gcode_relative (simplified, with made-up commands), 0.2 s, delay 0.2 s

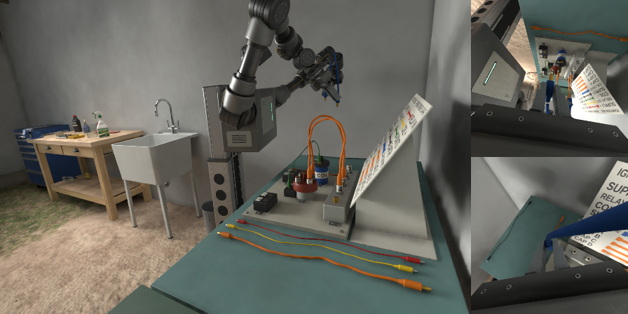R 440 -40 1166, 58 24 -77, 49 -87 10, 14. L 390 174 1177, -20 -67 -71, 96 -29 1, 14. Base. Camera 457 -1183 1237, -39 88 -26, 92 37 -9

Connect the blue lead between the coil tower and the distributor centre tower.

T1 G91 G1 X0.7 Y0.1 Z-0.1 A0.0 B0.0 C0.0 S0.2
T2 G91 G1 X0.0 Y0.0 Z0.0 A0.0 B0.0 C0.0 S0.2
